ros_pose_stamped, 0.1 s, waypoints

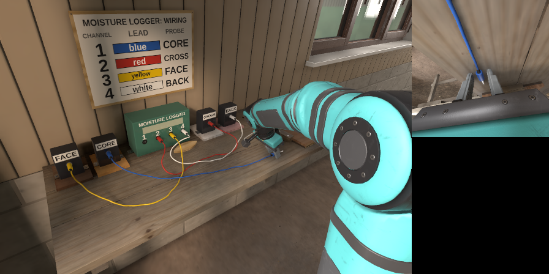R 668 -227 16, 12 -49 -86, 97 25 0, 31. Camera -3 241 540, 83 -23 -51, -25 -97 2
pose: {position: {x: 0.6684, y: -0.2268, z: 0.0159}, orientation: {x: 0.590, y: 0.765, z: -0.160, w: 0.205}}
gripper: {position: 0.0306}

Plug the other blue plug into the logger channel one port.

pose: {position: {x: 0.6687, y: -0.2267, z: 0.0159}, orientation: {x: 0.589, y: 0.765, z: -0.161, w: 0.204}}
gripper: {position: 0.0000}
